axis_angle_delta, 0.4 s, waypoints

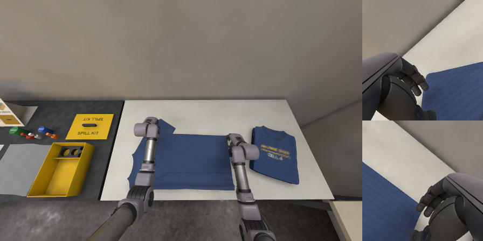R 461 -326 78, 0 0 -100, 100 1 0, 32, tips 15 24 124, 23 70 125, 5 70 125, -13 71 122, -33 72 109. L 577 186 83, 0 0 -100, -99 12 0, 34, tips 15 -23 124, 23 -72 126, 5 -71 125, -13 -72 122, -33 -72 110. Base. Head 0 63. Camera 223 0 885, 45 0 -89, 0 -100 0

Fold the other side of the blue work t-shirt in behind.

right position: 4.0 -0.2 -3.0; gripper: 3.2; thumb: 0.0 0.0 0.0; index: 0.0 0.0 0.0; middle: 0.0 0.0 0.0; ring: 0.0 0.0 0.0; little: 0.0 0.0 0.0
left position: 5.8 -1.3 -3.2; rotation: -0.07 -0.51 -0.86 0.6; gripper: 3.4; thumb: 0.0 0.0 0.0; index: 0.0 0.0 0.0; middle: 0.0 0.0 0.0; ring: 0.0 0.0 0.0; little: 0.0 0.0 0.0
base: 0.0 0.0 0.0
head: -0.1 0.0
